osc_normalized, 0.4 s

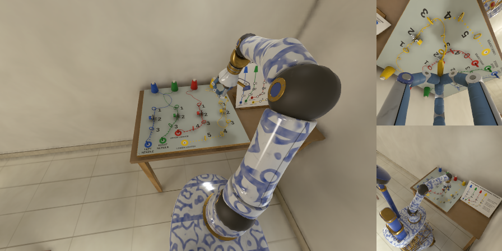R 546 -75 986, 18 18 -97, -32 94 11, 0, tips 0 -7 133, 7 6 133, -7 4 133. Base. Head -6 51. Camera 15 143 1426, 62 -7 -78, -11 -99 0

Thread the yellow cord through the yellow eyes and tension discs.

[-0.039, 0.061, 0.024, -0.037, 0.027, 0.435, 1.00, 0.000, 0.000, 0.000, 0.000, 0.000, 0.000, 0.000, 0.000, 0.000, 0.000, 0.000, 0.000, 0.000, 0.000]
